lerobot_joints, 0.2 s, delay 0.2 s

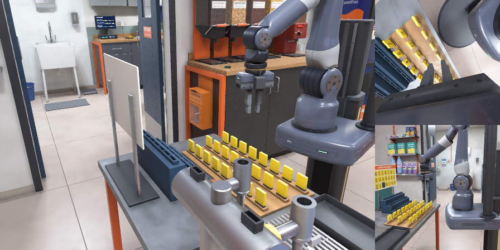R joints 21 8 116 0 57 -81, 323 -100 989, -1 0 -100, -87 50 1, 20. Torso joints 501. Base. Camera 1112 414 1281, -65 -68 -35, -72 69 -1
{"j1.pos": 20.7, "j2.pos": 7.6, "j3.pos": 115.6, "j4.pos": -0.3, "j5.pos": 57.1, "j6.pos": -80.6, "grip.pos": 18, "t1.pos": 501.4, "forward.pos": 0.0, "left.pos": 0.0, "turn_left.pos": 0.0}

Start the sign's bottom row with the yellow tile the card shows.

{"j1.pos": 7.1, "j2.pos": 15.7, "j3.pos": 119.0, "j4.pos": 0.7, "j5.pos": 45.4, "j6.pos": -81.5, "grip.pos": 18, "t1.pos": 501.4, "forward.pos": 0.1, "left.pos": -0.1, "turn_left.pos": 0.0}
